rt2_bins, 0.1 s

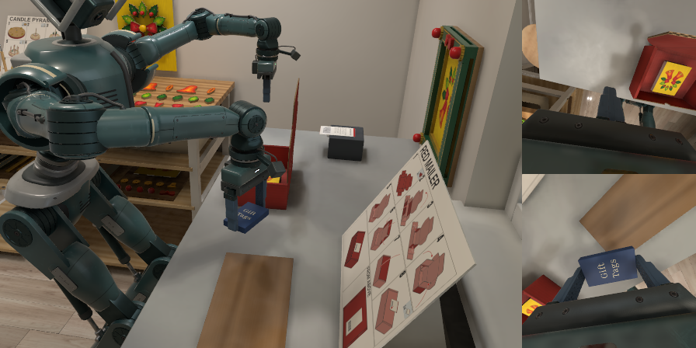R 507 -241 899, 1 -1 -100, -40 -92 0, 89. L 454 326 972, 0 -1 -100, 4 -100 1, 0. Base. Camera 667 -1046 1408, -14 88 -45, 99 17 2

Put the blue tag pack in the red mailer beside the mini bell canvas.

0 124 148 128 129 130 137 54 131 119 132 128 128 128 255 128 128 128
